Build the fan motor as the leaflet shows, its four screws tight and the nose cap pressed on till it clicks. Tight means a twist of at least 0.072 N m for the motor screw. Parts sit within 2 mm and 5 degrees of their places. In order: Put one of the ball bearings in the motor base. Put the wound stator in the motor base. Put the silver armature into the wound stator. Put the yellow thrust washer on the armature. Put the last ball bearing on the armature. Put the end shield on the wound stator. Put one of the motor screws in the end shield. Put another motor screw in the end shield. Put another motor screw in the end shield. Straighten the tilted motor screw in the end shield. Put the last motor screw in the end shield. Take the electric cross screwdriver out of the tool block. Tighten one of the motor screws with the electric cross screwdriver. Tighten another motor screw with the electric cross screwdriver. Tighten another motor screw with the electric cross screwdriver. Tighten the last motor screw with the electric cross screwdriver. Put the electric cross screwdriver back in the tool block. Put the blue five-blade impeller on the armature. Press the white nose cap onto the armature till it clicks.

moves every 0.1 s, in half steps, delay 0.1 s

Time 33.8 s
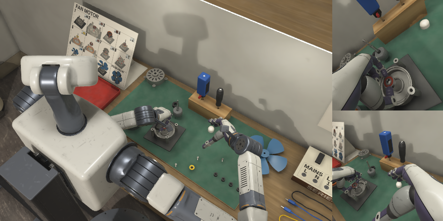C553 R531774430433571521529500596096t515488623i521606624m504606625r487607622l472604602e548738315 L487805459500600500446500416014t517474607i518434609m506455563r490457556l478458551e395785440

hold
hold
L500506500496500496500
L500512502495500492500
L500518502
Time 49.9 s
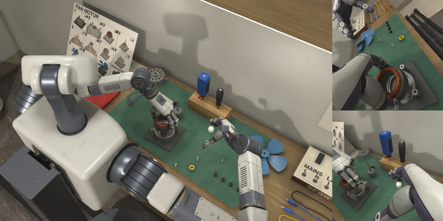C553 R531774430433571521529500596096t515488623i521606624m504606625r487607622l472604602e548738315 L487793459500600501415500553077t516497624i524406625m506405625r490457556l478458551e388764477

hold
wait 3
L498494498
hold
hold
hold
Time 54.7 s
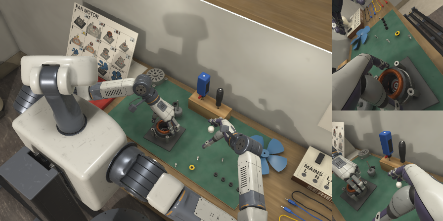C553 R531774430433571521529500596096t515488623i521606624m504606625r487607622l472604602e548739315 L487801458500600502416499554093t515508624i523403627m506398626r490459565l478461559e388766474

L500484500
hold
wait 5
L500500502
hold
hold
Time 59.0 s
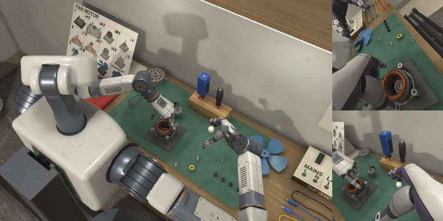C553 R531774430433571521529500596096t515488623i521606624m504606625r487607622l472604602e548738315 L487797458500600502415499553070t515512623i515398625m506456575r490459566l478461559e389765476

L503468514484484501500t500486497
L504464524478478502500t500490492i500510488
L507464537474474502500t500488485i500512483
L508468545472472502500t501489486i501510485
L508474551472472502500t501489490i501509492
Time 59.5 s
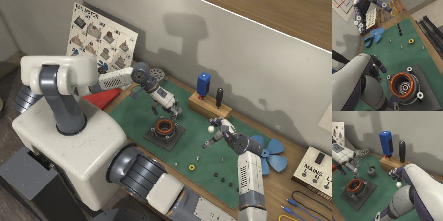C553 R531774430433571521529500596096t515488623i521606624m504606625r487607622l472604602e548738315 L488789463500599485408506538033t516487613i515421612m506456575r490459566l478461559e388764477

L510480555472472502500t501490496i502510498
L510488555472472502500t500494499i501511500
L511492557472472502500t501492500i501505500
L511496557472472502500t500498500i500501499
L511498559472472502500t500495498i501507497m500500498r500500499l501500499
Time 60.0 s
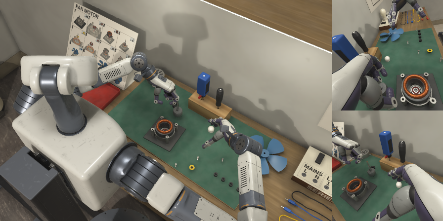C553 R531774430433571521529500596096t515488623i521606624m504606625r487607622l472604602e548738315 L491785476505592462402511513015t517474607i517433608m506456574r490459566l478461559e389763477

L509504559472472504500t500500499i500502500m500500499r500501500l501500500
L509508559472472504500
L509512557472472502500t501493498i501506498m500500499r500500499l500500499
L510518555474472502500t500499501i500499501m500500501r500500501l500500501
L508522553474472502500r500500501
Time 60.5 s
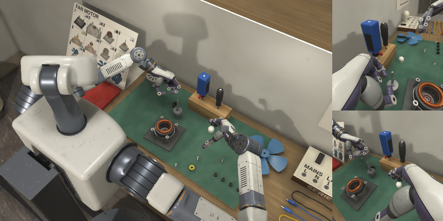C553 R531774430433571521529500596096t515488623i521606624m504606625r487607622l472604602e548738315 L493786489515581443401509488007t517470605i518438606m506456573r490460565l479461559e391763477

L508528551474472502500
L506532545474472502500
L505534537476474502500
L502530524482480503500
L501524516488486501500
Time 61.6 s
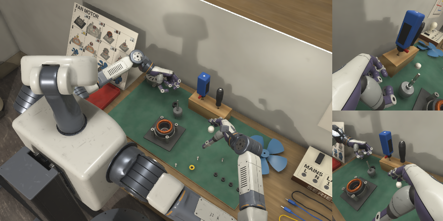C553 R531774430433571521529500596096t515488623i521606624m504606625r487607622l472604602e548738315 L496795501531564430408500460011t517472607i518435608m506456574r490460566l479461560e395765475

L507502483492500497500
L515502465483500493500
L520502453477500490500
L520500455477500490500
L520502455475500490500
L520502455477500490500
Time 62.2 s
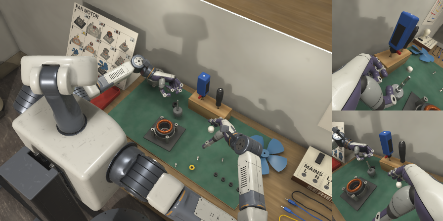C553 R531774430433571521529500596096t515488623i521606624m504606625r487607622l472604602e548738315 L499795493534553422408500460011t517472607i518435608m506456574r490460566l479461560e396768471

L517502461485500493500
L515500469
L512500475
L510500477
L505500484
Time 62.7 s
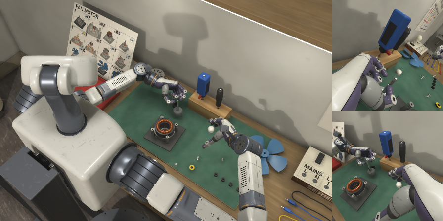C553 R531774430433571521529500596096t515488623i521606624m504606625r487607622l472604602e548738315 L503794484536542417408500460011t517472607i518435608m506456574r490460566l479461560e398772466

L503500492
hold
hold
hold
Lt500495500i500505500
hold
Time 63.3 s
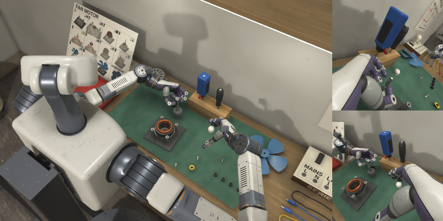C553 R531774430433571521529500596096t515488623i521606624m504606625r487607622l472604602e548738315 L504795482536542417408500460011t517472607i518435608m506456574r490460566l479461560e398773465

Li500506500
Li501506500
Li501506500
Lt501498500i501506500
Lt500497500i500506499
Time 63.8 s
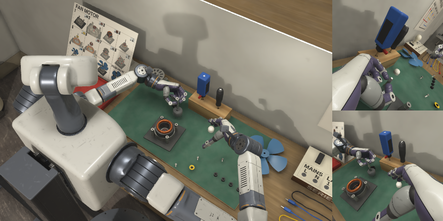C553 R531774430433571521529500596096t515488623i521606624m504606625r487607622l472604602e548738315 L504794482536542417408500460002t517467607i519443609m506456574r490460566l479461560e398773465

Lt500496500i500504499
Lt500498498i500503498
Lt501492494i502508494m500500498r500500497l500500498
Lt502486491i503514490m500500497
Lt502484490i503515489m500500497r500500497l501500497
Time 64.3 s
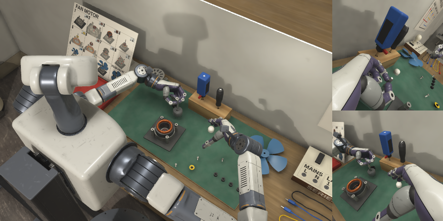C553 R531774430433571521529500596096t515488623i521606624m504606625r487607622l472604602e548738315 L504795482536542417408500460000t518465606i520447608m506456573r490460565l479461559e398773465

Lt502485492i503515491m500500497r500500497l501499497
Lt501490495i501511494m500500497r500500497
Lt501493497i501508496m500500497r500500497l500500498
Li501508495m500500497r500500497l500500498
Lt501491495i501508494m500500497l500500498
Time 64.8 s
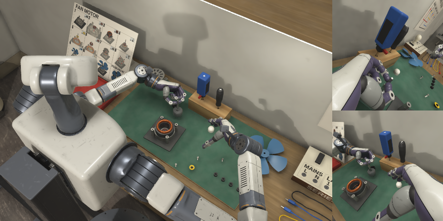C553 R531774430433571521529500596096t515488623i521606624m504606625r487607622l472604602e548738315 L504794482536542417408500460000t517465606i519448609m507456568r490460560l479460555e398773465

Lt502492496i502507495m500500497r500499497l500499498
Lm500500497l500499498
Lt501492496l500499498
hold
Li499508495m500499499r500499499l500499499
Lt501489495i500509494
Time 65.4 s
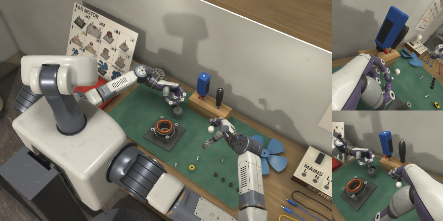C553 R531774430433571521529500596096t515488623i521606624m504606625r487607622l472604602e548738315 L504795482536542417408500460000t518465606i522448608m507456564r490459557l478459552e398773465

Lt502487493i500511492m500499499r500498499
L502494500t502485491i501513491
L500490500t502489494i502509494
L500480500t502492496i502507496r499499499
L500472500
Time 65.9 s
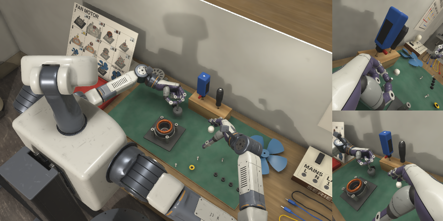C553 R531774430433571521529500596096t515488623i521606624m504606625r487607622l472604602e548739315 L504794482536542417408500460000t517465606i519448608m507455563r490457556l478458551e398773465

L500468498t502492496i501508495
L500468500t502490494i499509493
L500478500t502488493i498510492
Lt503486492i498512491
Lt504485491i501514489
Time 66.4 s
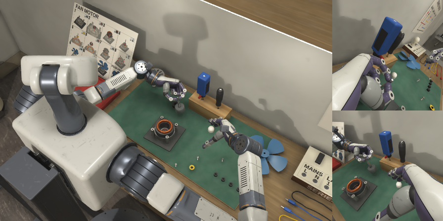C553 R531774430433571521529500596096t515488623i521606624m504606625r487607622l472604602e548738315 L504788482536542417408500460000t516464606i521448608m507455563r490457555l478458551e397772466

L498498500t505483490i503516488
hold
L498490498
L498476496
L493464487
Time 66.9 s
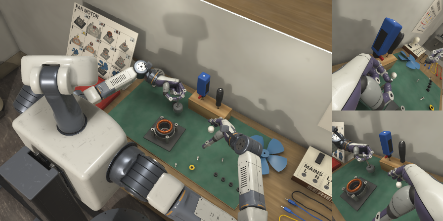C553 R531774430433571521529500596096t515488623i521606624m504606625r487607622l472604602e548738315 L504787482536542417408500460000t516465607i519448609m507455563r490457555l478458551e397772466

L484458477
L473456462
L466456447e448506494
L461462439
L457472432
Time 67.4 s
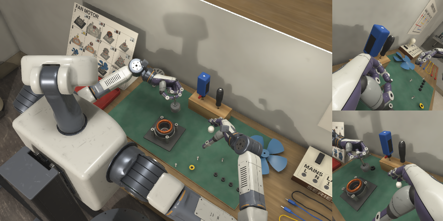C553 R531774430432571521529500596096t515488623i521606624m504606625r487607622l472604602e548738315 L500778475536543417408500460000t516465607i519448609m507455563r490457555l478458551e389773466

L459486436
L465498443
L472506456
L479512466
L486512479
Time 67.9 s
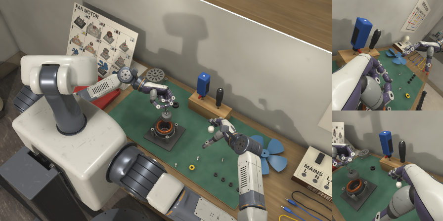C553 R531774430433571521529500596096t515488623i521606624m504606625r487607622l472604602e548738315 L491775461536542417408500460000t516465607i519448609m507455563r490457555l478458551e377775460

hold
hold
L500498500
hold
hold
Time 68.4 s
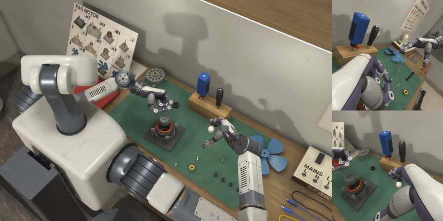C553 R531774430433571521529500596096t515488623i521606624m504606625r487607622l472604602e548738315 L489777458536542417408500460000t516465607i519448609m507455563r490457555l478458551e374776459

L500504498496500502500
L500510498490500503500
L500514498486500503500
L500512500488500503500
L498508500492500501500
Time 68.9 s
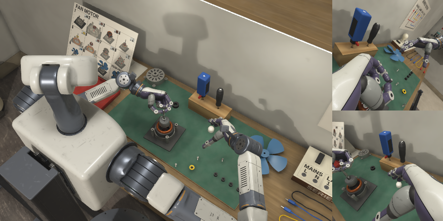C553 R531774430433571521529500596096t515488623i521606624m504606625r487607622l472604602e548738315 L489778457536538415408497460000t516465607i519448609m507455563r490457555l478458551e375777458

L498506500
hold
L500500500
hold
hold
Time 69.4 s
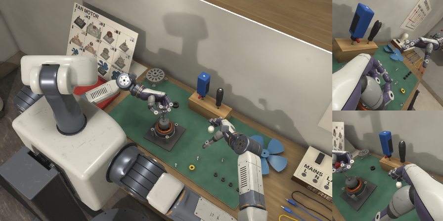C553 R531774430433571521529500596096t515488623i521606624m504606625r487607622l472604602e548738315 L489780457536535413408495460000t516465607i519448609m507455563r490457555l478458551e375777457

Lt506483490
hold
hold
L500500500
L500502500
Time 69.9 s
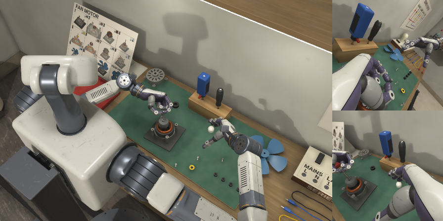C553 R531774430433571521529500596096t515488623i521606624m504606625r487607622l472604602e548738315 L489780457536535413408495460000t518464606i519448609m507455563r490457555l478458551e375777457

hold
L500504498
L500504500
L500506500
L500506500
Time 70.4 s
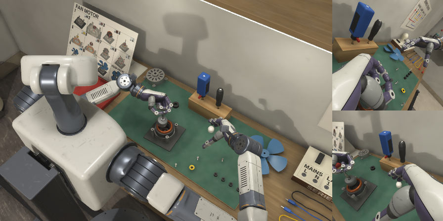C553 R531774430433571521529500596096t515488623i521606624m504606625r487607622l472604602e548738315 L489781457536535413408495460000t519464606i519448609m507455563r490457555l478458551e375777456

L498506500
L498504500
L498504500
hold
hold
hold
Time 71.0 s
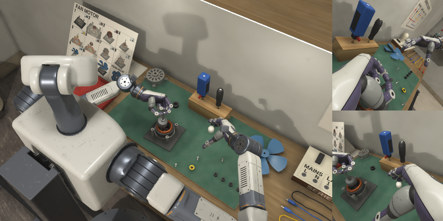C553 R531774430433571521529500596096t515488623i521606624m504606625r487607622l472604602e548738315 L489782457536535413408495460000t519463606i519448609m507455563r490457555l478458551e375778456

L511490487
L522478476
L522472478
L511478489
L502486498
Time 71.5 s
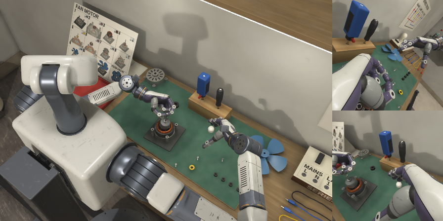C553 R531774430433571521529500596096t515488623i521606624m504606625r487607622l472604602e548738315 L492779454535535413408494460000t519463606i519448609m507455563r490457555l478458551e377778456

L500490500
Lt503485491i504515487
hold
hold
L496500504496500496500
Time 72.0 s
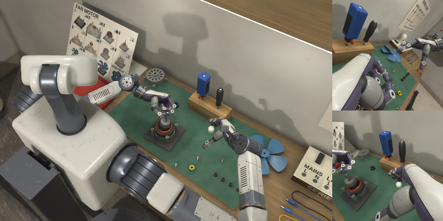C553 R531774430433571521529500596096t515488623i521606624m504606625r487607622l472604602e548738315 L492778454536535413408495460000t519463606i519448608m507455563r490457555l478458551e377778457

L493504507491500491500
L491506509487500489500
L491506509487500489500
L491506509487500487500
L491504509487500487500
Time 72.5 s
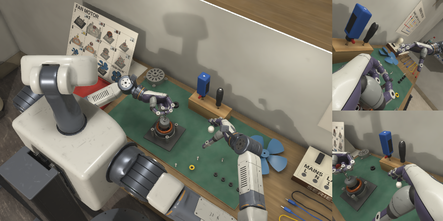C553 R531774430433571521529500596096t515488623i521606624m504606625r487607622l472604602e548738315 L491778455538525411408498461000t519463606i519448608m507455563r490457555l478458551e377779454

L489506509487500487500
L491504507487500489500t502485492
L494504505
L498504502
hold
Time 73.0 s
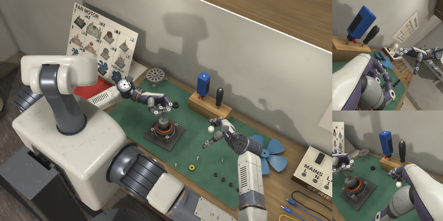C553 R531774430433571521529500596096t515488623i521606624m504606625r487607622l472604602e548738315 L489779457540513409408503460000t519463606i519448608m507455563r490457555l478458551e378781449

hold
hold
L504502496
L509504493500500498500
hold
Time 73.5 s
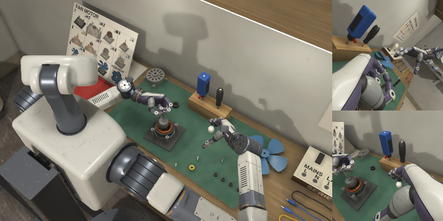C553 R531774430433571521529500596096t515488623i521606624m504606625r487607622l472604602e548738315 L490780457540513409408503460000t519463606i519448608m507455563r490457555l478458551e378781449

L502504496
L500506500
L500506500
L500506500
L500506500
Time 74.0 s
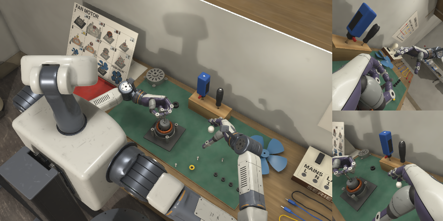C553 R531774430433571521529500596096t515488623i521606624m504606625r487607622l472604602e548738315 L490781456540513409408503460000t519463606i519448608m507455563r490457555l478458551e379782448

hold
L500502500
Lt501485492i504516487
hold
hold
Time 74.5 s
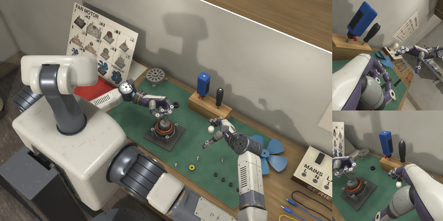C553 R531774430433571521529500596096t515488623i521606624m504606625r487607622l472604602e548738315 L490783456540513409408504460000t519463606i519448608m507455563r490457555l478458551e379782448

L496504502498500498500
L494510501496500496500
L494516503496500496500
L496516504497500494500
L496516502
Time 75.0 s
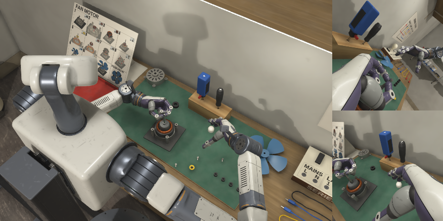C553 R531774430433571521529500596096t515488623i521606624m504606625r487607622l472604602e548738315 L489785457540510409408505460000t518463606i519448608m507455563r490457555l478458551e380783446

L496512500498500496500
L498510502
L500510502
L500508500
L500508500
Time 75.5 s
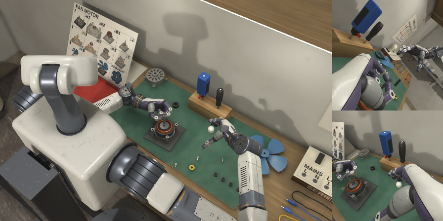C553 R531774430433571521529500596096t515488623i521606624m504606625r487607622l472604602e548738315 L489788457540508409408507460000t518463606i519448608m507455563r490457555l478458551e381783445

L500508500
L500508500
L500506500
hold
L500502500
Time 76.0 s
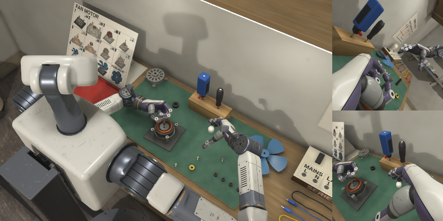C553 R531774430433571521529500596096t515488623i521606624m504606625r487607622l472604602e548738315 L489790457540508409408507460000t519463606i519448608m507455563r490457555l478458551e381784444

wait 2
Rm500499500
Ri498500500m500485500r500492501l500498501
Ri496500500m500453485r500462496l502480507
Ri495500500m501445465r502437471l505449498
Rm502458453r502447450l507438471
Ri498500500m502482464r502474451l505459452
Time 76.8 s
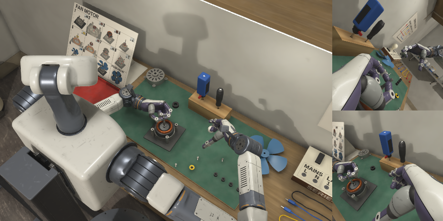C553 R531774430433571521529500596080t515488623i517606624m504561610r487566616l474580609e548738315 L489790457540508409408507460000t519463606i519448608m507455563r490457555l478458551e381783444

Rr501495473l502485463
hold
Rl501500498 Lt501486492i504516486
R498502498500498498500t500511501i500489501r500500498l501501496 Lt500493497i502509494
R494508496499498494500 Lt500499500i500501500
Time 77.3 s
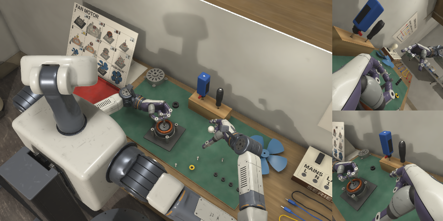C553 R531774430433571521529500596071t515488623i515605624m506543575r490540567l479538563e548738315 L489790457540508409408507460000t519463606i519448608m507455563r490457555l478458551e381783444

R489516489497496488500t500513501i500487500 Lt500502500i500498500
R485522485497496484500t500510497i499487489 Lt500505501i499496500
R482528480496496480500t500511490i500486484 Lt499510499i498487499m500500502r500501502l500501501
R478534478496496478500t501513483i501489485 Lt499510500i499487499m500501507r500502506l501502505
R476538476494494473500i502490492 L495494508t499503500i499492500m500502507r500501504l500501503
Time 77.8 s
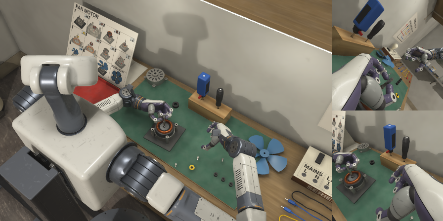C553 R528779426441579517526499596037t516509619i515580612m506543575r490540566l479539559e548736313 L489790457540508409408507460009t518471606i518440608m507455564r490458557l478458552e381784444

R476538476494494471500t501511491i501495497 L488484525t500498500i500498500m500501507r500503504l501502505
R474540476494494471500t500509497i500496499 L476472542506498504500t500497500i500501500m500500505r500501505l501501504
R472540476494494471500t500503499i500497500 L462464553515496511500
R474540474492492471500t500502499 L445460556525492516500m500500502r500499503
R474540474492492471500 L433458559530490521500r500500502l500500501
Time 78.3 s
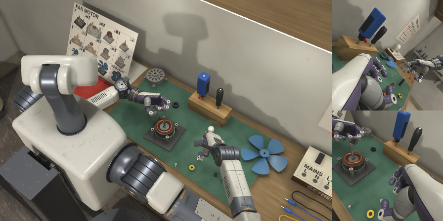C553 R523790420461591510521498598021t517521607i517572608m506543575r490540566l479539559e547735310 L484785465541515410409505459010t518471606i518435608m507456573r490460564l479461558e377781449

R472540474494494473500t500499500i500499500 L425462556534490521500
R470540473494494473500t500503499i501495498m500500498r500501499l500501499 L421464556534490523500
R472538474494494471500t500501500i500498499m500501500r500501500l500501500 L421468552534490523500
R474538474494494471500i500501500 L419470552534488523500
R476534476494494473500m500500501r500500501l500500501 L422476550534490521500
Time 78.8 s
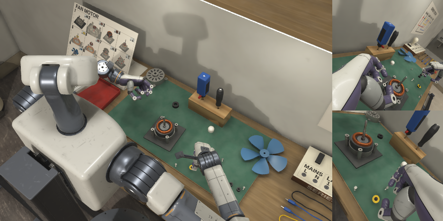C553 R517799413483598504515499599017t517524606i517568607m506544574r490540565l479540559e544739308 L465777479543547423413501452010t518471606i518435608m507457574r490460566l478461559e358771459

R478530478496494478500 L426480548532490521500e428438522
R483524483496496482500 L438486541527492518500
R487518487497498486500 L453490534521494514500
R491512491497498492500 L470496522513496507500
R495508494498498496500 L485498511506498504500
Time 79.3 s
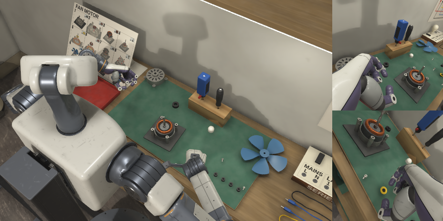C553 R513805409499600500512500599019t517523606i517570607m506543574r490540566l479539560e539745307 L450774490539570440416500445010t518471606i518435608m507457574r490460566l478461559e342758463

hold
hold
hold
R511510517
R519522534
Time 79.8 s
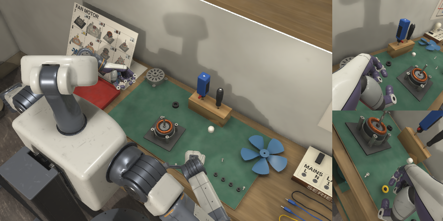C553 R513806408500600500511500599019t517523606i517570607m506543574r490540566l479539560e539745307 L449774491539571441417500445010t518471606i518435608m507457574r490460566l478461559e341756463

R521528536
R516528525
R507528513502502498500
R502526504
R498522500 L498500500
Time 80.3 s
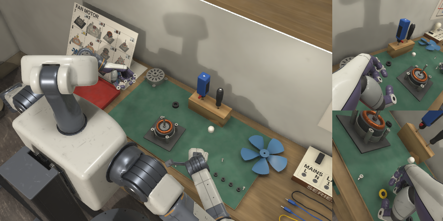C553 R517813415500600500512500599019t517523606i517570607m506543574r490540566l479539560e537751311 L449774491539571441417500445010t518471606i518435608m507457574r490460566l478461559e341756463

R500518500500500500500
R500512500
hold
hold
R500500500
hold
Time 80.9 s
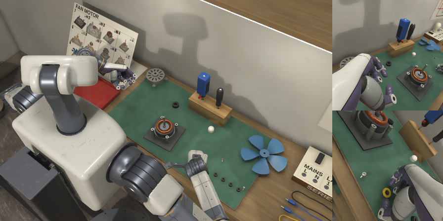C553 R517816414500600500512500599019t517523606i517570607m506543574r490540566l479539560e536753311 L448774491539571441417500445010t518471606i518435608m507457574r490460566l478461559e340756463

hold
R502500500t501505500i501496500
hold
Ri500496500
Rt500502500i500496500
Ri500496500
Rt500502500i500496500
